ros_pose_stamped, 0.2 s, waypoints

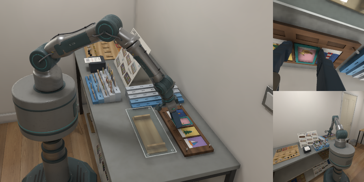R 707 -197 35, 35 17 -92, -14 98 13, 74. Base. Camera 308 -1440 974, 13 84 -52, 99 -13 3
pose: {position: {x: 0.7066, y: -0.1971, z: 0.0350}, orientation: {x: -0.056, y: 0.979, z: 0.076, w: 0.182}}
gripper: {position: 0.0736}
base: {forward: 0.0000, left: 0.0000, turn_left: 0.000}

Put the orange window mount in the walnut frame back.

pose: {position: {x: 0.7079, y: -0.1962, z: 0.0354}, orientation: {x: -0.056, y: 0.979, z: 0.075, w: 0.183}}
base: {forward: 0.0000, left: -0.0002, turn_left: 0.000}
